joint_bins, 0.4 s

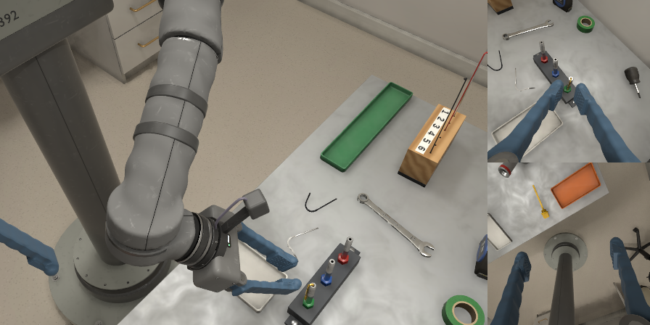R joints 116 61 -100 107 -116 122 -154, 476 -329 307, 0 0 -100, -36 -93 0, 124. L joints 92 -18 -117 49 -145 107 -99, 677 -42 141, 50 50 -71, 70 -71 -1, 18. Camera 815 -299 775, -40 47 -79, 77 64 0

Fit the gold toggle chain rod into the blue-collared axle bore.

128 128 128 128 128 128 128 255 126 128 127 126 128 126 128 38
